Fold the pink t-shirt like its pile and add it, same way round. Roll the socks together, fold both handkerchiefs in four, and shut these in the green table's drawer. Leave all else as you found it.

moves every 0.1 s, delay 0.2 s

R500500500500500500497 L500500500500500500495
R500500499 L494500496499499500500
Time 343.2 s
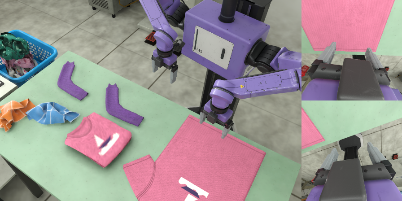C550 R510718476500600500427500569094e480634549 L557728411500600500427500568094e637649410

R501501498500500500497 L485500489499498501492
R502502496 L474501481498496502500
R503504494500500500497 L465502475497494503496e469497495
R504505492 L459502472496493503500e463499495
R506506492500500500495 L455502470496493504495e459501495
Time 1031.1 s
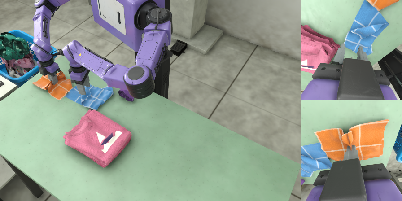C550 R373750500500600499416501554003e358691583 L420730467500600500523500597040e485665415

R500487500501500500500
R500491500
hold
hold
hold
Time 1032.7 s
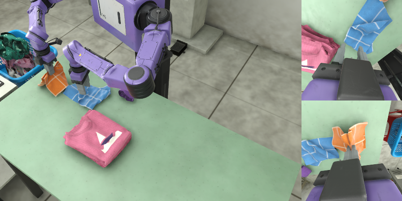C550 R373733499500600500416500554003e355684581 L420730467500600500523500597040e485665415

R500489500
hold
hold
hold
hold
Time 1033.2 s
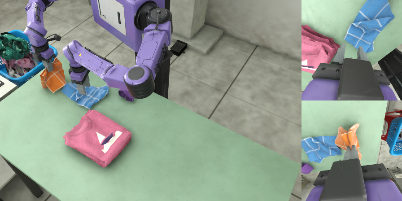C550 R373729500500600500416500554003e354682581 L420730467500600500523500597040e485665415

hold
hold
hold
hold
hold
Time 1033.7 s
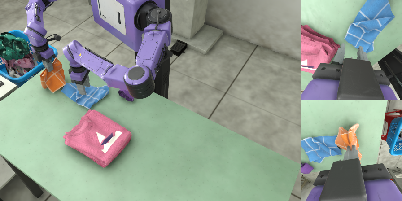C550 R373729500500600500416500554003e354682581 L420730467500600500523500597040e485665415

hold
hold
hold
hold
hold
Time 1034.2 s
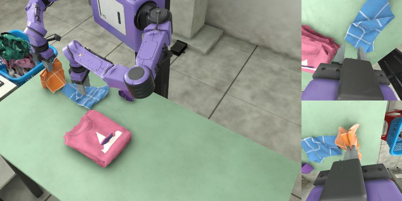C550 R373729500500600500416500554003e354682581 L420730467500600500523500597040e485665415

hold
hold
R504499497
R509499495e502505493
R513500492
R515500491
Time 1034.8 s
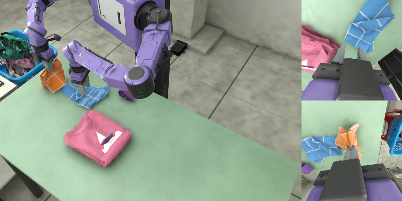C550 R373729499500600500416500555003e354682580 L420730467500600500523500597040e485665415

R514500491
R512500492
R508500495
R504501498
R500502500499500499500
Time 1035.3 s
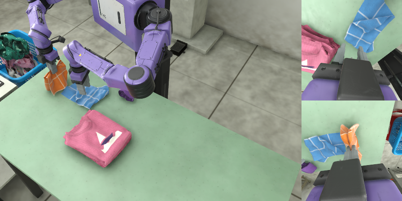C550 R379729495500600500416500554003e355683574 L420730467500600500523500597040e485665415

R498505501498500498500
R496507502498500498500
R495508504498500497500
R495508504498500497500
R495508504498500497500
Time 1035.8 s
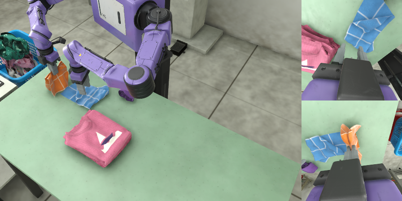C550 R379731495502600499416502554003e355684577 L420730467500600500523500597040e485665415

R494508504498500497500e504508512
R494508504497500496500e504507513
R493508504497500495500e504506514
R492508505497500495500
R492508505497500495500
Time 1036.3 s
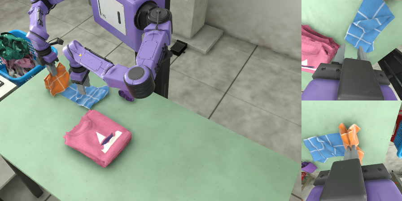C550 R376735497507600495416509554003e356687583 L420730467500600500523500597040e485665415

R492508506496500495500
R492508505496500495500
R492508505496500495500
R492508505496500494500
R492509506496500494500
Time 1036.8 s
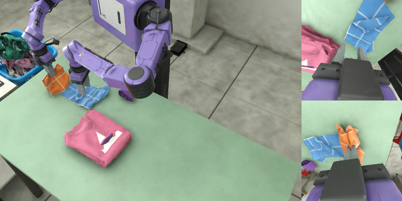C550 R373739499515598490418519554003e358688589 L420730467500600500523500597040e485665415

R492509506496500493500
R492509506496500494500
R491508506496500494500
R491508506496500494500
R491508505496500493500
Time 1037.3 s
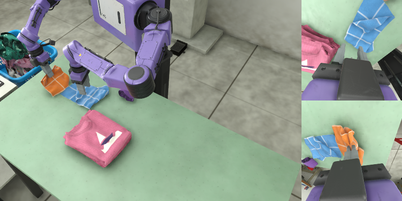C550 R369743502525596484420529552003e359688595 L420730467500600500523500597040e485665415

R492509506496500493500e501496509
R492508505495500493500
R491508506495500493500
R491507506495500493500
R492507506496500493500
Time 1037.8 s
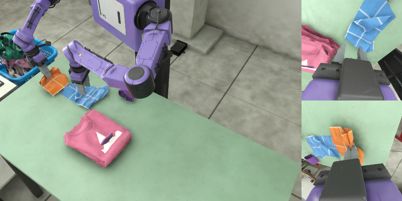C550 R365746504534591478423541550003e360687599 L420730467500600500523500597040e485665415

R491506505496500493500
R491506505496500493500
R491506506495501493500e500498504
R491506506495501493500e499496504
R491505506495500493500
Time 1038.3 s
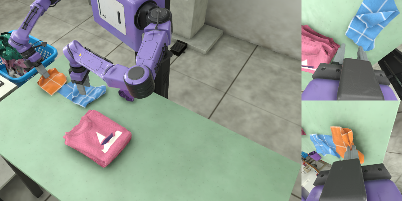C550 R361749507544585472429552546003e361687602 L420730467500600500523500597040e485665415

R491504505495500493500
R493504505496500494500
R495503504497500495500
hold
R499501501
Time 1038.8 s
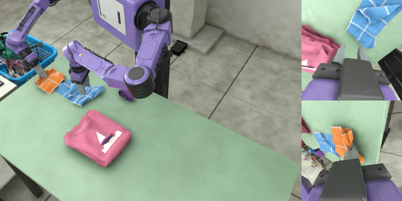C550 R357752509552578466435563542003e361687603 L420730467500600500523500597040e485665415

hold
R500500500
hold
R500499500500500500510
R500500500500500500504
R500499500
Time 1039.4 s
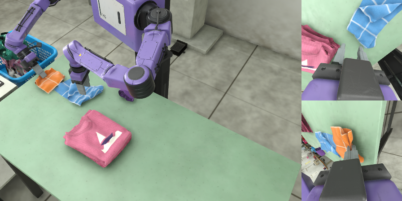C550 R357752510554577465436564542003e361687602 L420730467500600500523500597040e485665415

R499499500500500500497
R499499501500500500510
R498499501
R498499501
R497499502
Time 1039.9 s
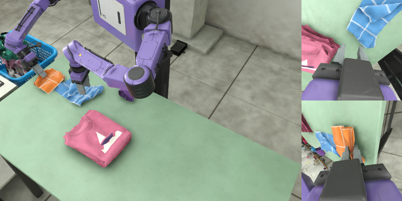C550 R356752510554577465436564542014e361686602 L420730467500600500523500597040e485665415

R497499503
R495500504
R493500504
R491500505
R490500506e497494500
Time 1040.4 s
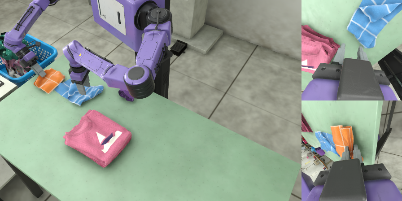C550 R355751511554577465436564542014e361686603 L420730467500600500523500597040e485665415

R490500507
R490500507
R489500508
R489500508
R490500507
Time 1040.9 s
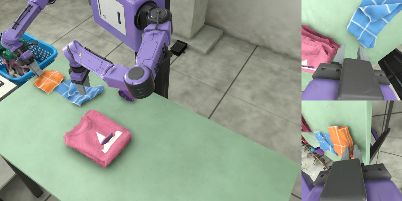C550 R350751514554577465436564542014e360684603 L420730467500600500523500597040e485665415

R490500506
R492500505
R493499504
R495497503501500501500
R496493503502500503504
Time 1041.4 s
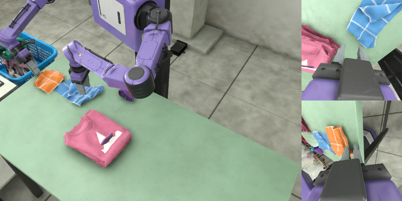C550 R346751517554577465436564542014e360683603 L420730467500600500523500597040e485665415

R497487503504500506500
R497483502505500508500
R498480501506500509500
R499481501506500510510
R502482499506500511500
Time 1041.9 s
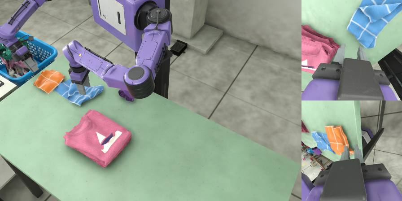C550 R344747518548582469431557545018e359679605 L420730467500600500523500597040e485665415

R506484497506500513508e500492505
R512484495506501515500e501495505
R518484493506501517508e500494504
R523485491505502519500
R526485489505501520508
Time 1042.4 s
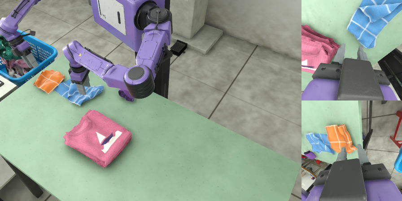C550 R347739517530593477422538550045e359675608 L420730467500600500523500597040e485665415

R527487488504502519500
R526488488504501518508
R524490489503501516500
R521492491503501514500
R514495494501501509500
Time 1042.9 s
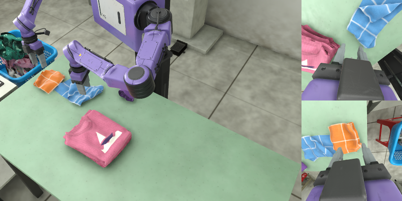C550 R358733512501599484416510554060e357674604 L420730467500600500523500597040e485665415

hold
R501500500500500501500
hold
hold
R498498504501499500500 L501501501500496500500
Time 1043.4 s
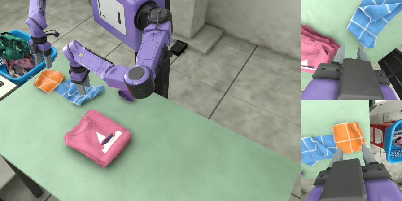C550 R362731510490598485416500555060e356675602 L420730467500600500523500597040e485665415

R497496509501498499500e503498508 L501502502500493500500
R494494514502497499500 L501504503500489500500e499504501
R492494518502496499500 L502505504500487500503
R490493521502495499500 L502506504500485500500
R490492523502495499500 L502506504500483500500
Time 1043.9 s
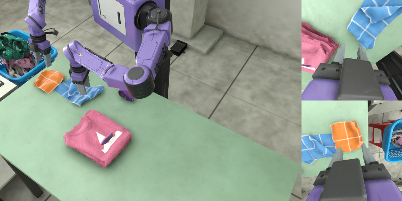C550 R361730514491599487415500553060e357673605 L420731468500600500514500599043e485665415

R490490524503495499500 L503507505500481500500
R489490524503495500500 L503507506500479500500e497501501
R489491524503495500500 L503507506500478500500e498503501
R490492523503495499500 L502507505500477500503e498504501
R491492521502496499500 L502508505500477500500
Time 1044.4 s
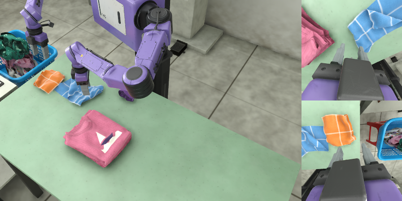C550 R356726524493599490411499545060e361666615 L421734470500600500485500599043e484666416

R491493518502496499500 L503508506500477500500
R493494514 L503508506500478500500
R495496510502498500500 L503507506500479500500
R498498505501499500500 L502507505500480500500e498504501
L502507504500481500503
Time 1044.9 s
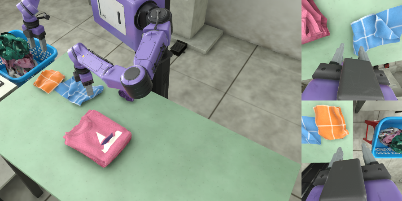C550 R352723533495600492408499540060e364661620 L422738472500600500451500587046e482666416

L502506504500483500500
L502506504500484500500
R500500501 L502504504500487500500
L502504503500489500500
hold
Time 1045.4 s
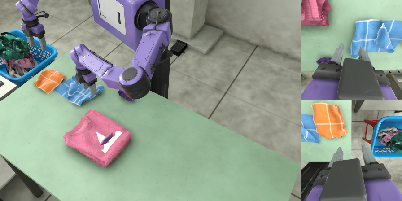C550 R352723533495600493408498539060e364661621 L423741474500600500429500570049e481667417

hold
hold
L498503500500501500496
L497508499500502500490
L496512499500503500500e499510502
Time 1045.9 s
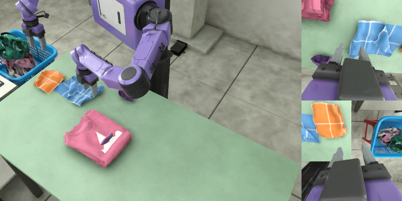C550 R352723534495600493408498539060e364661621 L424742475500600500424500565049e481667417

L495514499500504500497
L496515499
L497515499500502500500
L499514500
L500514500
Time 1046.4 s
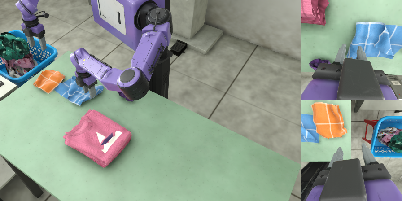C550 R352723534495600493408498539060e364661621 L422747475501600500427501568036e479671418

L500514500
L500513500e502510502
L500511500
L500509500
hold
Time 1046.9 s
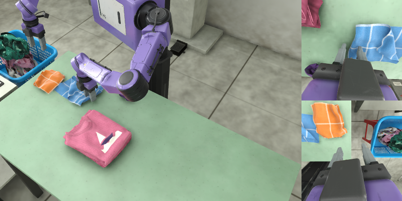C550 R352723534495600493408498539060e364661621 L421753475500600500427501568036e479674419

hold
hold
L500502500500500500500
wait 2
L500502500500500500495
L499502501500500500491
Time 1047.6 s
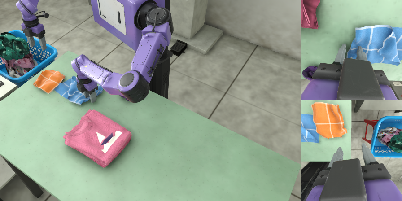C550 R352723534495600493408498539060e364661621 L421755475500600500427500568036e480675419

L499502502
L498502502500500499495
L498502502
L498502502500500499495
L498502503
